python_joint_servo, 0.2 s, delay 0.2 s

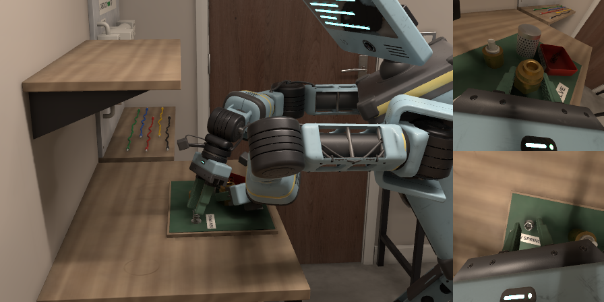R joints 120 -9 -91 65 -103 70 36, 574 169 902, 30 25 -92, 65 -76 0, 32. L joints -49 146 50 125 -14 -44 -66, 521 32 884, 68 -63 -38, -68 -73 0, 49. Torso joints 367. Base. Camera 248 1393 1423, 19 -94 -29, -98 -20 0
right.servo_j([2.098, -0.157, -1.591, 1.127, -1.791, 1.219, 0.624])
right.gripper.move(0.032)
left.servo_j([-0.858, 2.546, 0.877, 2.187, -0.240, -0.771, -1.149])
left.gripper.move(0.049)
torso.move(0.367)
base.move(0.000, 0.000, 0.000)

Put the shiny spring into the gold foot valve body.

right.servo_j([2.090, -0.155, -1.597, 1.132, -1.797, 1.213, 0.630])
left.servo_j([-0.857, 2.547, 0.876, 2.187, -0.239, -0.772, -1.150])
left.gripper.move(0.039)
